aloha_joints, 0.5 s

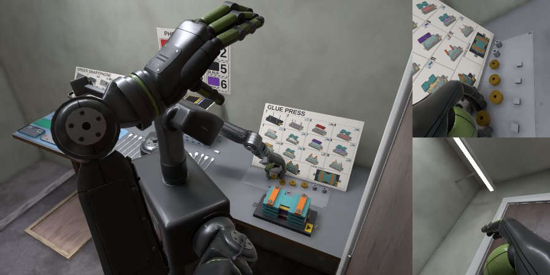R joints 51 140 51 90 -55 74 -140, 56 -199 770, 91 15 -39, 39 4 92, 96, tips 15 -12 123, 21 106 124, 4 106 125, -13 107 122, -28 104 102. L joints 85 49 -107 96 57 -40 47, 554 207 19, 0 0 -100, -95 31 0, 33, tips 15 -23 124, 24 -71 125, 6 -72 125, -10 -40 66, -21 -39 60. Torso joints 441. Base. Camera -173 -555 920, 38 74 -55, 87 -49 -4
[1.492, 0.854, -1.869, 1.675, 0.988, -0.702, 0.824, 0.35, 0.015, -0.023, 0.124, 0.024, -0.071, 0.125, 0.006, -0.072, 0.125, -0.010, -0.040, 0.066, -0.021, -0.039, 0.060, 0.891, 2.444, 0.895, 1.576, -0.961, 1.283, -2.447, 1.00, 0.015, -0.012, 0.123, 0.021, 0.106, 0.124, 0.004, 0.106, 0.125, -0.013, 0.107, 0.122, -0.028, 0.104, 0.102, 0.441, 0.000, 0.000, 0.000]

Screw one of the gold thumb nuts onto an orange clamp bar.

[1.492, 0.854, -1.869, 1.675, 0.988, -0.702, 0.824, 0.19, 0.015, -0.030, 0.124, 0.024, -0.063, 0.125, 0.006, -0.064, 0.125, -0.010, -0.040, 0.066, -0.021, -0.039, 0.060, 0.892, 2.444, 0.895, 1.576, -0.960, 1.283, -2.447, 1.00, 0.015, -0.012, 0.123, 0.021, 0.106, 0.124, 0.004, 0.106, 0.125, -0.013, 0.107, 0.122, -0.028, 0.104, 0.102, 0.441, 0.000, 0.000, 0.000]
